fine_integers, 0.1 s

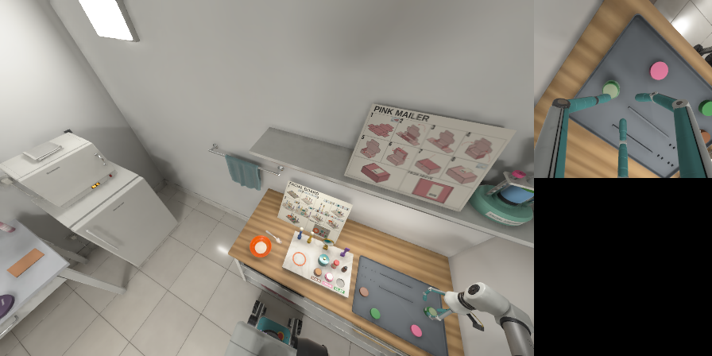R 446 -686 86, -1 1 -100, -8 100 1, 54, tips 0 -33 199, 29 17 199, -30 17 200. Base. Camera 53 15 1165, 62 25 -74, 36 -93 -1
44648,-68592,8647,1178,-31329,-191,5448,0,-3341,19923,2890,1677,19939,-2956,1699,19964,0,0,0

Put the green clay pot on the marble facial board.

44847,-72012,6798,-1137,-31395,54,5444,0,-3351,19921,2915,1681,19939,-2980,1703,19964,-2,13,2
